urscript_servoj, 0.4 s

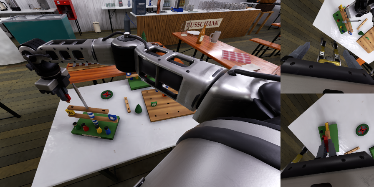R joints 89 -1 -92 48 -90 82 1, 566 23 254, 7 8 -99, 74 -67 0, 9. L joints 135 32 -103 96 -51 98 -118, 385 120 502, 0 0 -100, 0 -100 0, 110. Torso joints 462. Base. Head -38 45. Camera 104 -50 597, 56 -43 -71, -61 -79 0
servoj([1.5547, -0.0146, -1.5985, 0.8402, -1.5657, 1.4345, 0.0158]) # right
rq_move(234) # right
servoj([2.3565, 0.5568, -1.8034, 1.6730, -0.8979, 1.7100, -2.0555]) # left
rq_move(0) # left
set_torso([0.462])
set_base([0.000, 0.000, 0.0000])
set_head([-0.6583, 0.7865])

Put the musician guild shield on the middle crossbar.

servoj([1.5321, -0.0074, -1.6216, 0.9063, -1.5855, 1.4194, 0.1434]) # right
rq_move(255) # right
set_base([0.000, 0.000, 0.0001])
